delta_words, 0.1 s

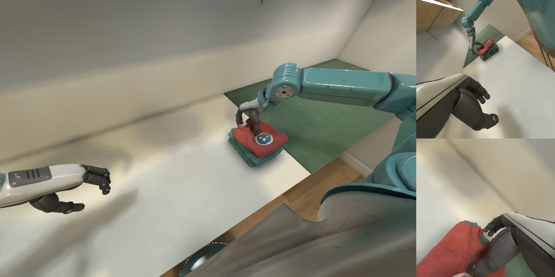R 155 393 388, 11 98 -17, -51 20 84, 75, tips 15 2 125, 21 92 126, 4 92 126. L -263 324 99, 0 100 0, -69 0 -72, 37, tips 15 -21 124, 21 -73 125, 4 -73 125. Base. Head -30 50. Camera 467, 0 77 64, 100 0 0

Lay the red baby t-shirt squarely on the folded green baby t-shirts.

R left 1 away 3 tipaway 1 tipleft 1 close 1t500500500i500500500m500500500 L right 0 close 1t500500500i500500500m500500500 E501500
